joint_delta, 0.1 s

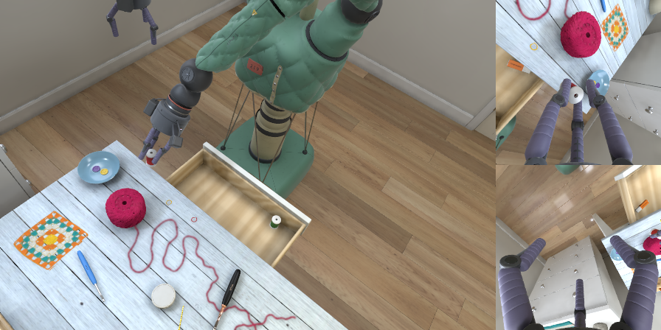R joints -3 21 8 95 -24 59 16, 532 -208 386, 0 0 -100, 0 100 0, 102. L joints -12 46 21 78 -88 17 -12, 718 12 229, 59 -11 -80, 79 -14 60, 28. Torso joints 201. Camera 1029 463 956, -52 -27 -81, -62 78 13

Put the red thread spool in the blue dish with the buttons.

R500500500500501500499501 L460630372438669514333489
